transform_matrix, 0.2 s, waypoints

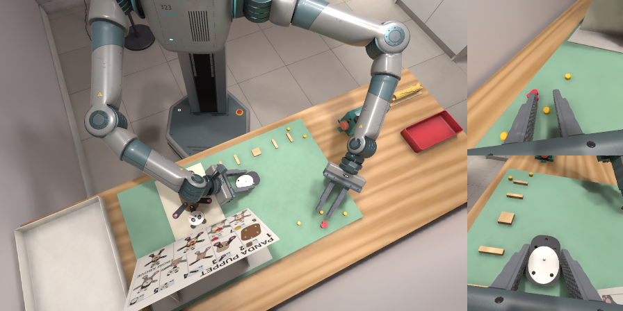R 577 230 37, -34 67 -66, 89 45 0, 56. L 687 504 53, 71 -36 -60, -44 -90 0, 30. Base. Camera 893 181 1005, -39 0 -92, -4 100 1
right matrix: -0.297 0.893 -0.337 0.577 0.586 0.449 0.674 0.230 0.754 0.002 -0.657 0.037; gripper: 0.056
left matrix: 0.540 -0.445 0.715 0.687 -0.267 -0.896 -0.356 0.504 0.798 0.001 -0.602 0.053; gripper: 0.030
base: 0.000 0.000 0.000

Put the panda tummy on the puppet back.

right matrix: -0.292 0.893 -0.341 0.578 0.585 0.449 0.675 0.230 0.756 -0.003 -0.654 0.036; gripper: 0.046
left matrix: 0.540 -0.445 0.714 0.687 -0.267 -0.896 -0.355 0.504 0.798 0.001 -0.603 0.053
